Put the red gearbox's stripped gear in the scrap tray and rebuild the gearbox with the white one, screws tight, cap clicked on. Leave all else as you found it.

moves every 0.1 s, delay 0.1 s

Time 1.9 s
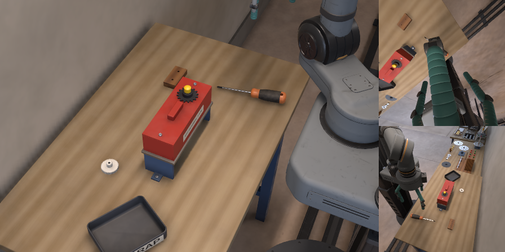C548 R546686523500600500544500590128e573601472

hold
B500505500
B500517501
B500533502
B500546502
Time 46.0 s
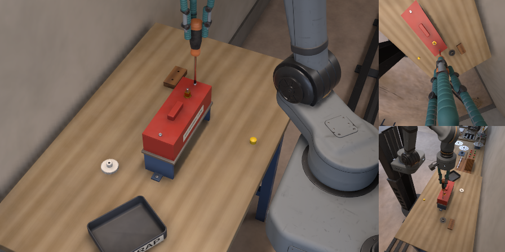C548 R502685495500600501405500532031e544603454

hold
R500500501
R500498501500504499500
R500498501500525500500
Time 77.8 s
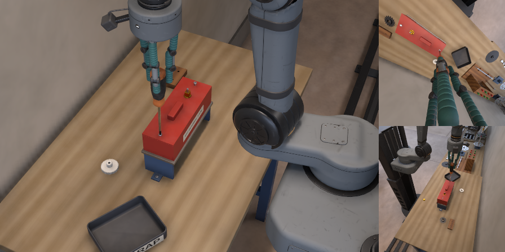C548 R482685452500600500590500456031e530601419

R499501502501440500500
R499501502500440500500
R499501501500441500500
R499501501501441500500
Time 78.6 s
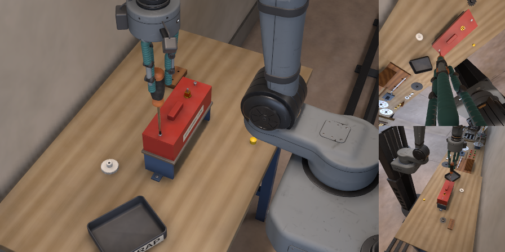C548 R481685452500600500535500594031e534601427

R499501499501441500500
R499501499501440500500
R500501499500440500500
R500501500500441500500
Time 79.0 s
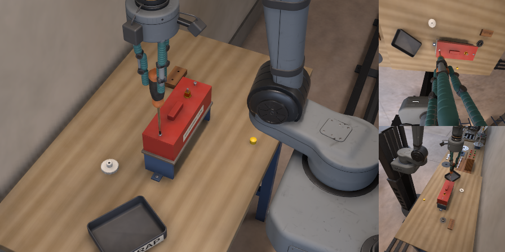C548 R481685452500600500449500586031e535601431

R500501499500441500500
R501501499501441500500
R501501499501440500500
R501501499500444500500
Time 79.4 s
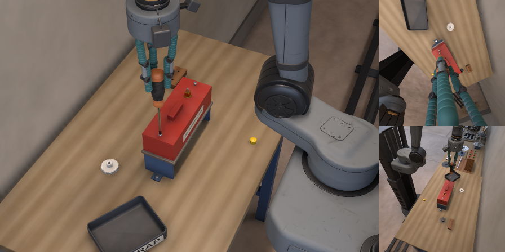C548 R481685451500600501401500515031e537601435

R501500500500465500500
R500498500500492500500
R499498500500522500500
R499499500500547500500
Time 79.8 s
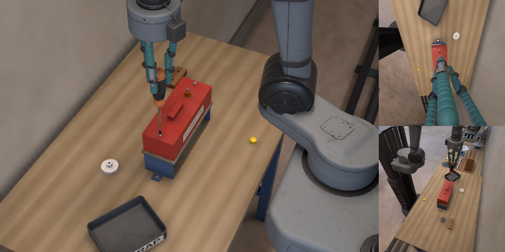C548 R481684452500600500401500488031e538601436

R499500500500557500500
R499500501500558500500
R500500501500558500500
R500500501499558500500
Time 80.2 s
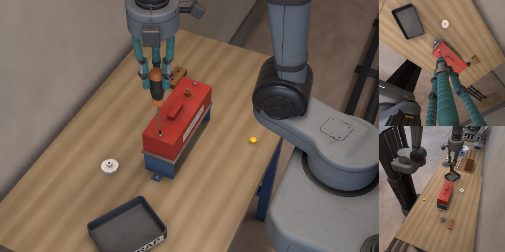C548 R481684452500600501420500560031e537601434

R500499501499558500500
R500499501500559500500
R501500501500559500500
R501500501500558500500
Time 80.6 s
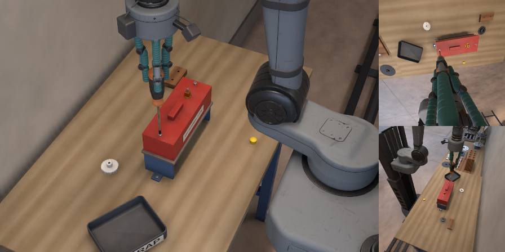C548 R481684452500600500497500600031e535601431

R501500501500558500500
R501500501500559500500
R501500500500559500500
R501500500500558500500
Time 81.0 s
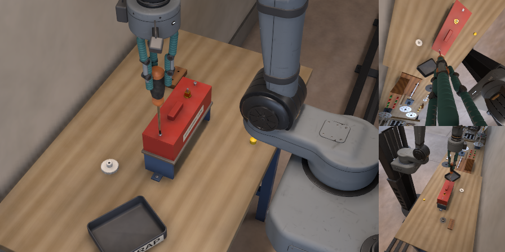C548 R482684453500600500576500565031e534601426

R501500500500558500500
R501499499500559500500
R501499499501558500500
R501500499500558500500
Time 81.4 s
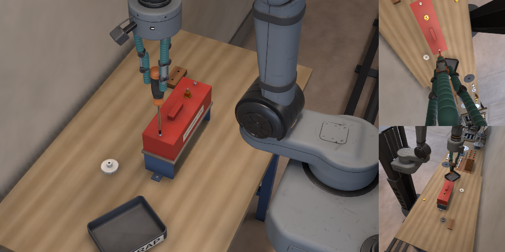C548 R482684452500600500598500481031e532601422

R500500499500558500500
R500500499500559500500
R500502499500558499500
R500503499500553500500
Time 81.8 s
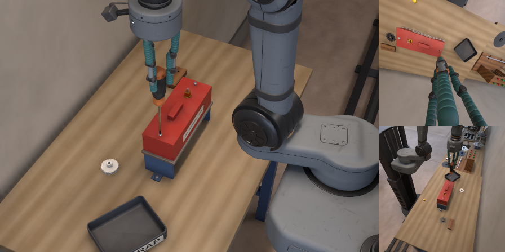C548 R482685452500600500547500412031e529601417

R500502500500533500500
R500501500500512500500
hold
hold
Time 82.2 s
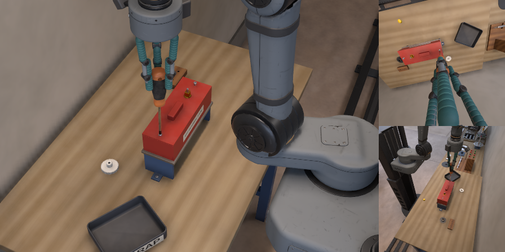C548 R482685452499600500508500400031e528601415

R500501500501474499500
R500502501501450499500
R500502502500441500500
R501502502500441500500
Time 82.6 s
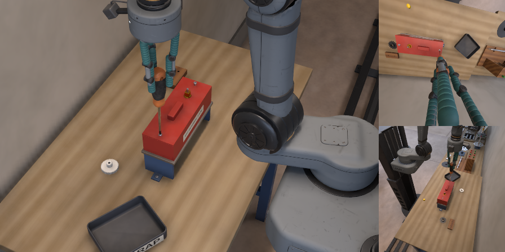C548 R482685452500600500562500421031e529601418

R500502502500440500500
R500502501501440500500
R499502501501441499500
R499502502501441499500
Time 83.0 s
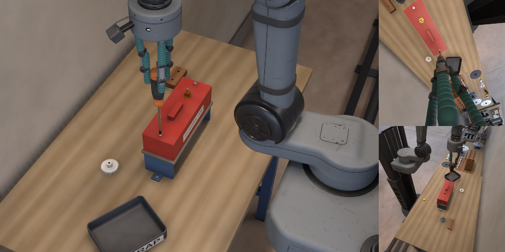C548 R482685452500600500599500488031e531601420

R499502502500440500500
R500502502500440500500
R499502501500440500500
R499502500501440500500
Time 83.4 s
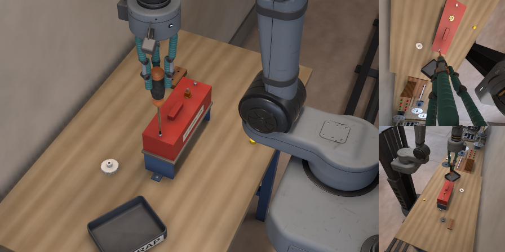C548 R482685452500600500564500577031e533601426

R499502500501440500500
R499502500501440500500
R499502500500441499500
R499502500500441499500
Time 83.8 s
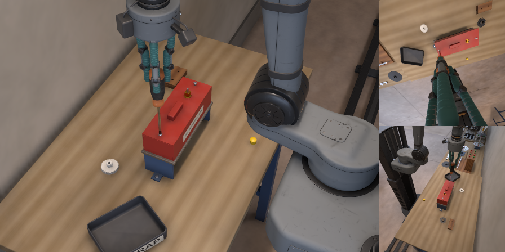C548 R481685452500600500480500598031e535601431

R500502499501441500500
R501502499501440500500
R500502499500440500500
R500502500500440499500
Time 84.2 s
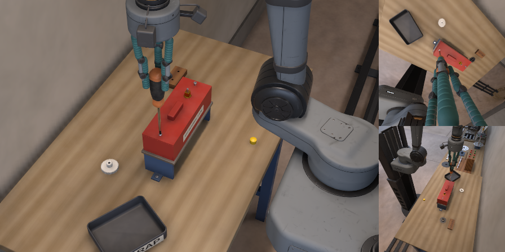C548 R481685452500600501417499555031e536601433

R501502499500440500500
R502501499500445500500
R501500499500466500500
R500498500500491500500
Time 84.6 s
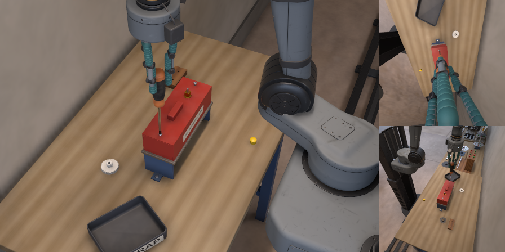C548 R481685451500600500403500477031e538601437

R499498500500522500500
R499499500500547500500
R500500500500557500500
R500500501500558500500
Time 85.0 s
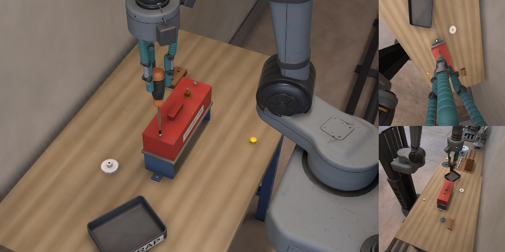C548 R481684452500600500402500520031e537601436

R500500501500558500500
R500500501500559500500
R500500501500559500500
R500500502500558500500
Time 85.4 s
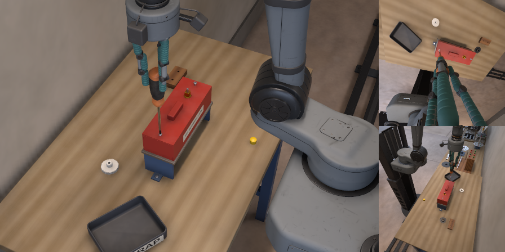C548 R481684452500600500464500593031e536601432

R501500501500558500500
R501499501500559500500
R501499501500559500500
R501500500500558500500
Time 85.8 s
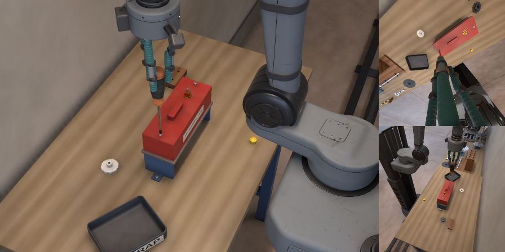C548 R481684453500600500551500586031e534601428

R501500500500558500500
R501500500500559500500
R501500499500559500500
R501500499500558500500
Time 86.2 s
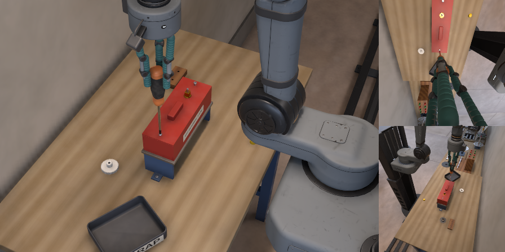C548 R482684452500600500597500525031e533601424

R501500499501558500500
R500500499501558500500
R500499499500558500500
R500500500500558500500
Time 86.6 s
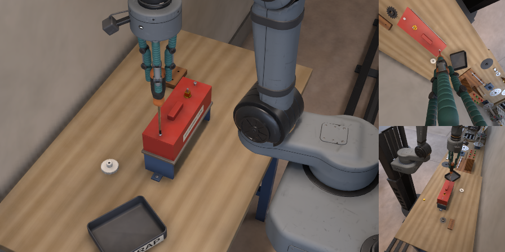C548 R482684452500600500581500441031e531601419

R500502499500558500500
R500503499500554500500
R500502500500533500500
R500501500500511499500
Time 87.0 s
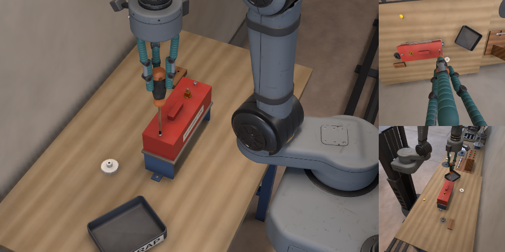C548 R482685451499600500510500401031e528601415

hold
hold
R500502501501475500500
R500502501501450499500
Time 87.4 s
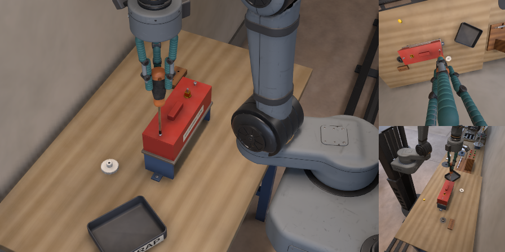C548 R482685451500600500513500401031e528601415

R500502502500441499500
R501502502500441500500
R501502502500441500500
R500502502501440500500
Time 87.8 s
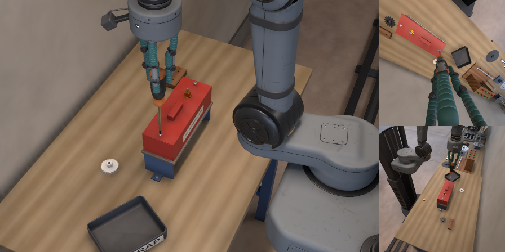C548 R482685452500600500584500446031e530601418

R499502502501440499500
R499502501501440499500
R499502501500440500500
R499502501500440500500
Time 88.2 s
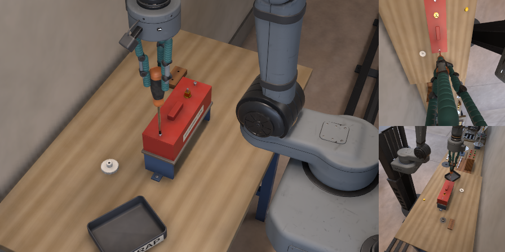C548 R482685452500600500595500532031e532601423

R499502501500441500500
R499502500501441499500
R499502500501440500500
R499502500500440500500
